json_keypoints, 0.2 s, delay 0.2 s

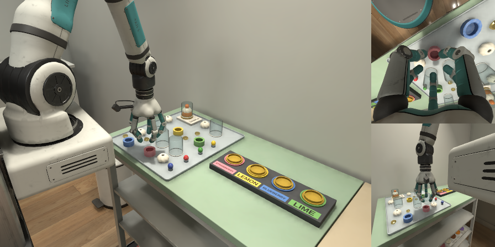R 392 163 90, 0 0 -100, 97 24 0, 49, tips 0 -33 147, 31 -10 147, 19 26 146, -19 26 146, -31 -10 147. Base. Camera -27 -618 581, 54 71 -45, 80 -60 0
{"arm": {"points": [392.8, 162.9, 209.8, 358.8, 154.8, 89.9, 426.2, 171.5, 89.8], "thumb": [0.0, -33.1, 146.7], "index": [30.9, -10.1, 146.5], "middle": [19.3, 26.2, 146.2], "ring": [-19.0, 26.4, 146.2], "little": [-31.2, -10.0, 146.5]}, "base": [0.0, 0.0, 0.000]}

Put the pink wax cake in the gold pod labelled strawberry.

{"arm": {"points": [398.2, 167.7, 159.4, 363.9, 159.4, 39.5, 431.8, 176.2, 39.3], "thumb": [0.0, -33.2, 146.7], "index": [31.5, -9.7, 146.3], "middle": [19.5, 26.5, 146.3], "ring": [-19.3, 26.6, 146.3], "little": [-31.8, -10.4, 146.3]}}
